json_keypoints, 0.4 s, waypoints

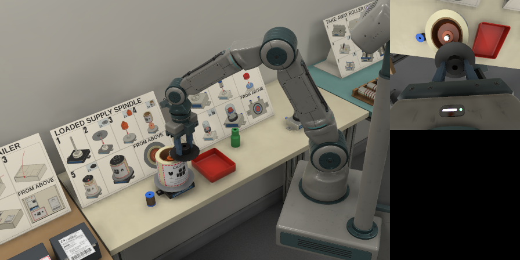R 529 72 194, 0 1 -100, -36 -93 -1, 41. Base. Camera -48 1205 1133, 35 -75 -56, -92 -37 -8
{"arm": {"points": [528.8, 71.1, 313.6, 539.5, 100.9, 193.9, 517.6, 43.5, 193.4]}, "base": [0.0, 0.0, 0.000]}

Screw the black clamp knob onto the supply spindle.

{"arm": {"points": [536.6, 69.9, 313.8, 544.3, 93.6, 194.0, 528.3, 48.4, 193.6]}}
